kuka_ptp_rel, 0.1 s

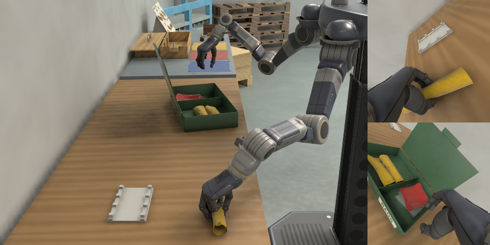R joints 52 56 -26 79 61 -101 -41, 532 -374 1004, 5 4 -100, 79 61 6, 39, tips 15 20 124, 23 74 125, 6 74 125, -10 40 66, -21 39 59. L joints 58 57 -11 41 35 -70 -44, 508 651 855, 0 -1 -100, -99 -17 0, 16, tips 14 -28 124, 26 -59 125, 5 -60 125, -10 -42 56, -22 -42 51. Torso joints 564. Base. Camera 521 1647 1542, 6 -92 -38, -100 -5 -4

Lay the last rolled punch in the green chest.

R: PTP_REL {A1 0.02, A2 -0.02, A3 0.01, A4 0.05, A5 0.01, A6 -0.02, A7 0.01}
R: GRIP(39.4)
L: GRIP(1.2)
